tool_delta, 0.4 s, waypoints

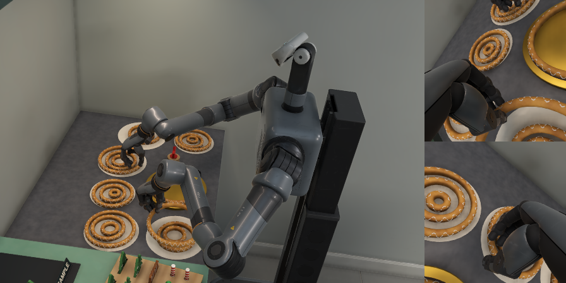R -176 1167 1494, 19 98 -3, -97 19 18, 25, tips 17 26 123, 25 68 125, 6 68 125, -13 41 67. L -81 1154 1239, 12 99 -9, 81 -15 -56, 6, tips 17 -30 123, 24 -53 124, 6 -52 124, -13 -41 58. Base. Camera 1233, 6 57 82, 99 -11 0

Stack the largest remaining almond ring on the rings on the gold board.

R452581483493502515501t500500501i500500500m500501500r500500499 L550467451497501495494t502473490i499512495m500512493r500500500 B500500500
